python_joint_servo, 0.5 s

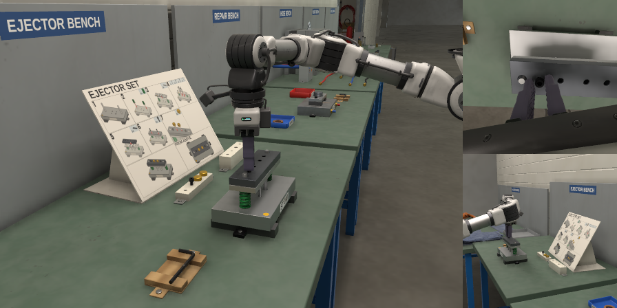R joints -8 105 -88 84 -74 94 64, 587 444 138, -1 -1 -100, 49 -87 0, 17. Torso joints 613. Base. Camera 158 1130 435, 54 -78 -32, -83 -56 -2
arm.servo_j([-0.148, 1.835, -1.528, 1.471, -1.300, 1.649, 1.126])
arm.gripper.move(0.017)
torso.move(0.613)
base.move(0.000, 0.000, 0.000)

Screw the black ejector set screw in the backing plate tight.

arm.servo_j([-0.148, 1.774, -1.459, 1.476, -1.367, 1.703, -0.060])
